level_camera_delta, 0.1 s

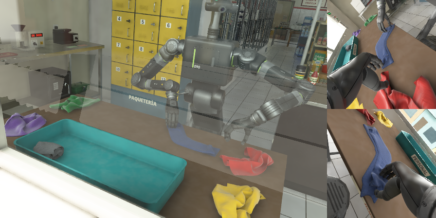R 116 646 1366, 0 100 -4, 8 -4 -100, 48, tips 14 14 124, 21 77 125, 4 78 125, -12 78 122, -27 81 109. L 390 565 1075, -5 100 2, 89 5 -46, 49, tips 15 -15 124, 21 -79 126, 4 -79 126, -12 -79 121, -27 -82 109. Base. Camera 1463, 3 38 92, 100 -9 0

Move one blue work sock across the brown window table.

R499499501500500500501t501501500i500500500m500501501r500500500l500501500 L500500500500500500501t500500500i500500500m500500500r500500500l500500500 B500500500
